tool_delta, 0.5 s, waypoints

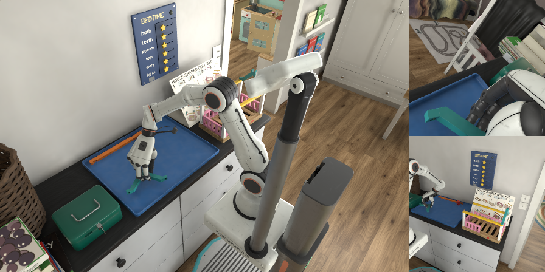R -244 1021 868, -1 100 0, -32 0 -95, 16, tips 21 48 176, 33 85 178, 8 85 177, -14 59 80, -31 59 72. Base. Camera 1086, 1 67 75, 100 -2 0

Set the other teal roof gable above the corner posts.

R502497489501501501485t503530489i498485494m500487494r500501499l500500499
